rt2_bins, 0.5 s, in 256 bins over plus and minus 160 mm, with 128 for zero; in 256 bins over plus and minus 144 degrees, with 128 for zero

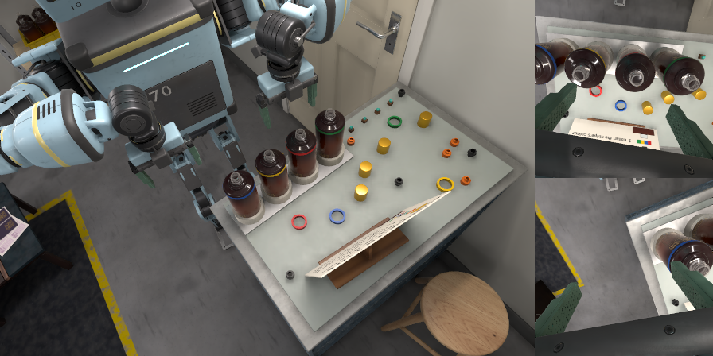R 353 -85 289, 0 0 -100, 0 100 0, 110. L 370 220 317, 0 0 -100, 0 100 0, 110. Base. Camera 863 -2 910, -51 13 -85, 45 88 -14

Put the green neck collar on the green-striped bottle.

0 128 128 128 128 128 128 0 140 165 116 128 128 128 99 128 128 128
